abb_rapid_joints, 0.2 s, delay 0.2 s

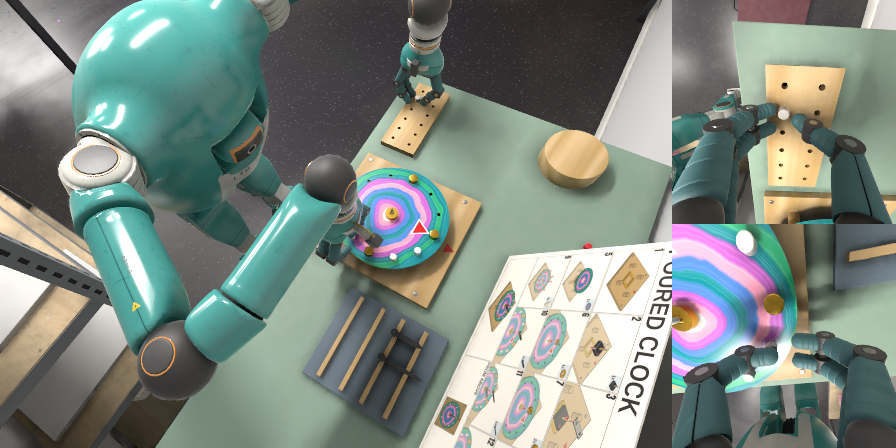R joints 105 58 -65 118 -86 92 3, 431 -94 894, 2 4 -100, -17 -98 -4, 12, tips 0 -14 124, 12 15 130, -12 16 130. L joints 102 95 -74 126 -81 82 51, 411 297 881, -1 0 -100, 100 -8 -1, 16, tips 0 17 145, 12 -17 147, -12 -16 146. Torso joints 389. Base. Camera 605 -329 1594, -27 33 -90, 88 46 -10
T_ROB_R: MoveAbsJ [105.2,58.3,-64.9,118.2,-86.4,92.3,3.5], vmax, fine, tool0;
T_ROB_R: g_MoveTo 12.4;
T_ROB_R: Set_thumb [0.0,-13.9,124.1];
T_ROB_R: Set_index [11.5,15.4,130.5];
T_ROB_R: Set_middle [-11.5,15.7,130.5];
T_ROB_L: MoveAbsJ [102.0,94.6,-74.1,125.9,-81.1,81.9,50.8], vmax, fine, tool0;
T_ROB_L: g_MoveTo 16.4;
T_ROB_L: Set_thumb [0.0,17.2,145.3];
T_ROB_L: Set_index [11.5,-16.8,146.7];
T_ROB_L: Set_middle [-11.5,-15.9,146.2];
Set_torso [389.5];
Set_base [0.0,0.0,0.0];

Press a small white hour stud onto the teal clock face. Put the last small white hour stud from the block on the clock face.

T_ROB_R: MoveAbsJ [104.5,58.1,-65.8,117.9,-87.1,92.4,3.3], vmax, fine, tool0;
T_ROB_R: g_MoveTo 20.1;
T_ROB_R: Set_thumb [0.0,-21.7,136.4];
T_ROB_R: Set_index [11.5,15.6,130.6];
T_ROB_R: Set_middle [-11.5,16.0,130.6];
T_ROB_L: MoveAbsJ [102.0,94.4,-74.1,125.7,-81.0,82.0,50.8], vmax, fine, tool0;
T_ROB_L: Set_thumb [0.0,17.4,145.4];
T_ROB_L: Set_index [11.5,-16.3,146.8];
T_ROB_L: Set_middle [-11.5,-16.0,146.1];
Set_base [0.0,-0.1,0.0];
